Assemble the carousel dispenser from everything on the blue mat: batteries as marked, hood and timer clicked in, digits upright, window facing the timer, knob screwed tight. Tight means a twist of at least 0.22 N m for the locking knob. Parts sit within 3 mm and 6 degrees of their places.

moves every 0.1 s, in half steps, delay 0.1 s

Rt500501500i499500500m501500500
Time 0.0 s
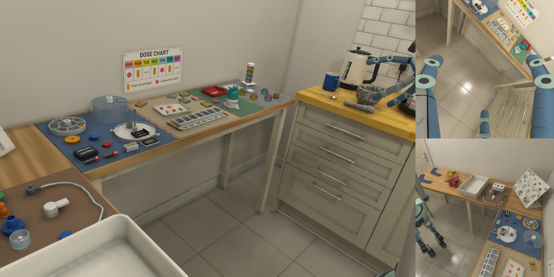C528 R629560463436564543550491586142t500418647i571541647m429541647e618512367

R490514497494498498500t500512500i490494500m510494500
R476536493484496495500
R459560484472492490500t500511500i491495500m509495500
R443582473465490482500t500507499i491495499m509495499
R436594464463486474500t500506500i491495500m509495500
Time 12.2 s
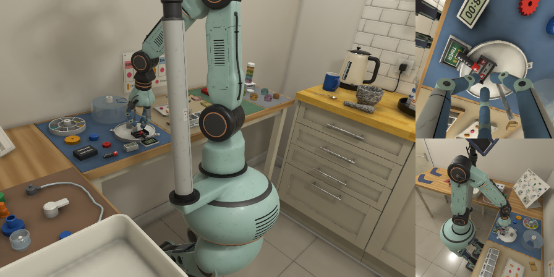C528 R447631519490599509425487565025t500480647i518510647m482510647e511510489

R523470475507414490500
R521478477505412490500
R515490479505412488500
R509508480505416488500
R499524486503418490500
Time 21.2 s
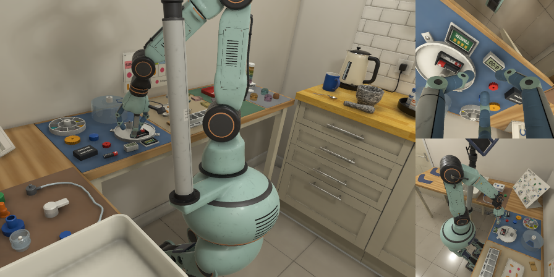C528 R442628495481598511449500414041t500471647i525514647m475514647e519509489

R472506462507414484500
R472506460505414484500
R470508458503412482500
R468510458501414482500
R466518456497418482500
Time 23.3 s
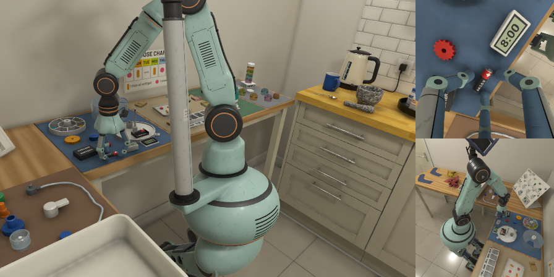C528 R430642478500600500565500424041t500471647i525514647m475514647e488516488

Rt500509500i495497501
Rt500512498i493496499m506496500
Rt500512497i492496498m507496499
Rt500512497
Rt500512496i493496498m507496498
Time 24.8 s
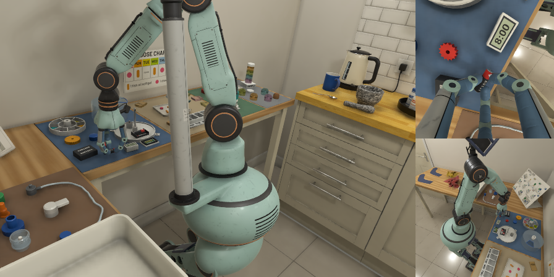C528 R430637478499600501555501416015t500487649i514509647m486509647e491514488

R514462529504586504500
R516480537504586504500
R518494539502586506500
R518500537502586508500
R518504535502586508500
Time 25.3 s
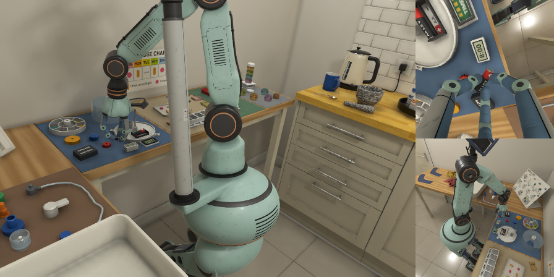C528 R435630488495600505470504405015t500486649i514509647m486509647e504511490

R518506535502586508500
R516506535499584510500
R516504535499586512500
R518504535499588512500
R518506535497586512500
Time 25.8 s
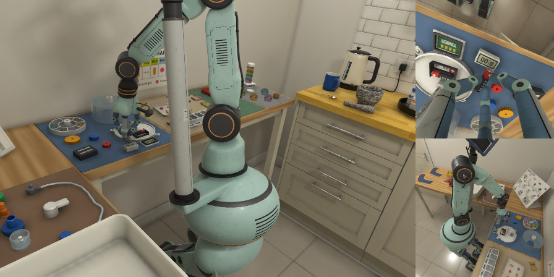C528 R439631497491599510414498449015t500486649i514509647m486509647e508510490

R518506537497586514500
R518506537497586514500
R520506539495586516500
R520506541495582516500
R522508545495578514500
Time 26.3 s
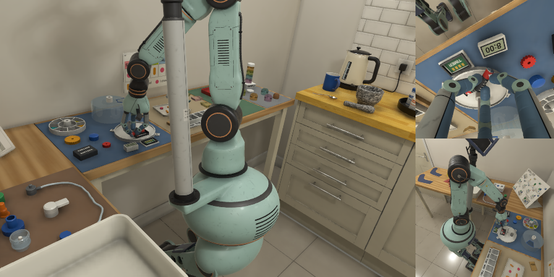C528 R444633508487598514405484528015t500486649i514509647m486509647e512510489

R522510543495570514500
R518510537497552512500
R514510529500532506500
R507506514500514502500
hold
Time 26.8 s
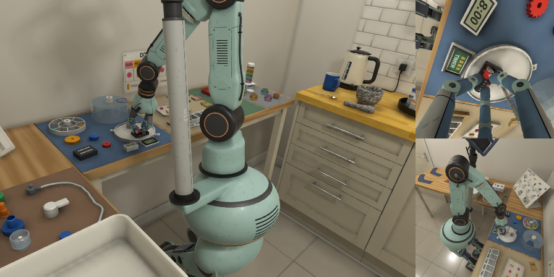C528 R449636517486597517431478569015t500486649i514509647m486509647e513510488

hold
R498502500502500500500
R496504500502502498500
R498506500
R500506500
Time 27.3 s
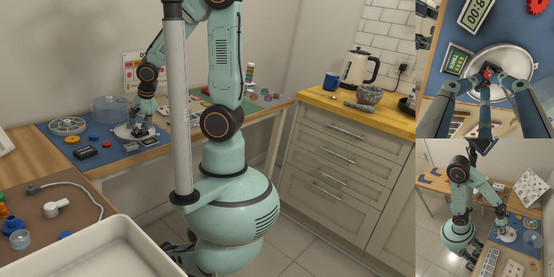C528 R448636517487597519432477570015t500486649i514509647m486509647e512510489

R502506502
R502506502
R502506502
R502508502
R500508500
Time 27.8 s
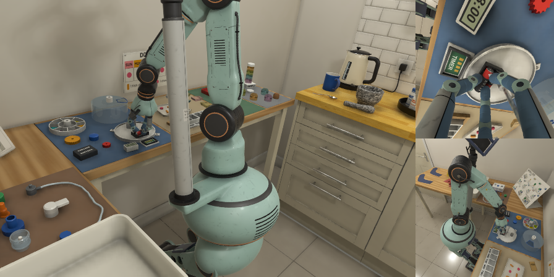C528 R449638518486597519432477570015t500486649i515509647m487509647e510510489

R500506500
R500504500i498498499
Ri497498499
Ri498498499
R500502502
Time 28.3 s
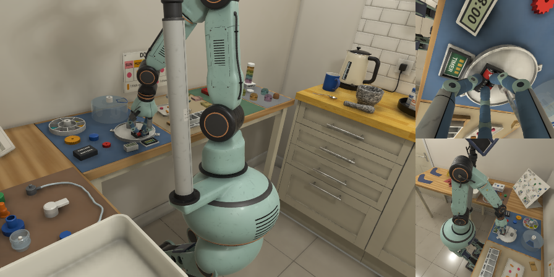C528 R449639517486597519432477570015t500486649i514510647m487509647e509510490

Rt500499498i501500499m496503500
Rt500494499i502501500m495503500
Ri503502500m495503499
Rt500494499i504502501m494502500
Rt500495500i505503502m496501500
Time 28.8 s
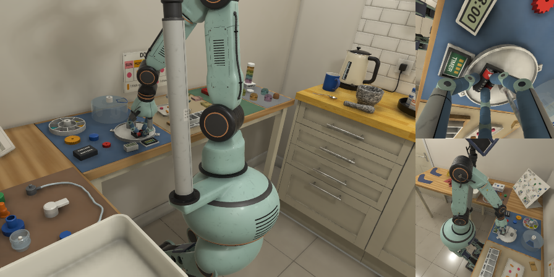C528 R449639518486597519432477570022t500481648i515510646m483511646e509510490

Rt500498501i505504503m500500501
Ri504504503m502499501
Rt500501501i503503503m503499501
Ri502503502
Ri502503502
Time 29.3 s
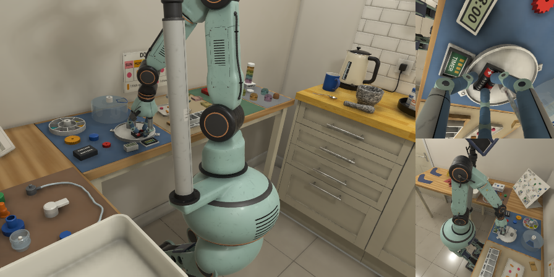C528 R449639518486597519432477570025t500479648i516510647m482511647e509510490

hold
Ri503504502
hold
R498500500t500498498i505501499m497501499
R496482498t500486498i517508499m487507499
R492462492500498502500t500475498i530516497m477512499
R480460471500498508500t500470499i529516499m473515500
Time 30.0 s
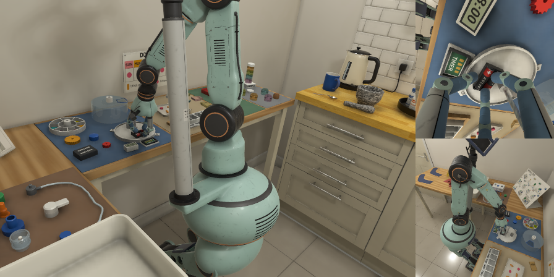C528 R448636517486597519432477570039t500472647i524514647m477514647e513510488

R463470446499496512500i519511500
R444484425497494516500t500489500
R435494410495494516500
R431500406492494506500
R425500408490492493500
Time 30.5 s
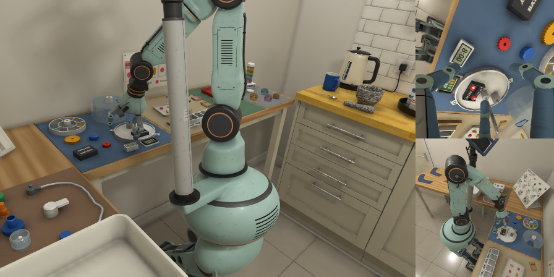C528 R437630502475595517432470567092t500446647i547527647m454527647e514510489

R415500415485492479500
R408502423482494471500
R413510439484496471500
R430520460487496475500
R459530480491498485500
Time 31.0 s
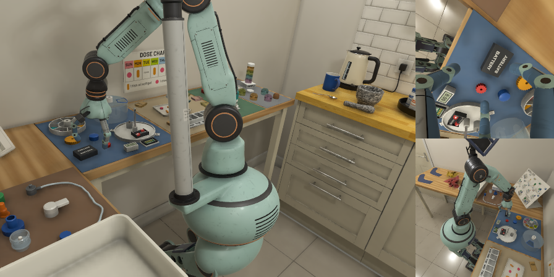C528 R415631480493600504425492566092t500446647i547527647m454527647e488516488

R484534493
R498522498498500500500
hold
hold
hold
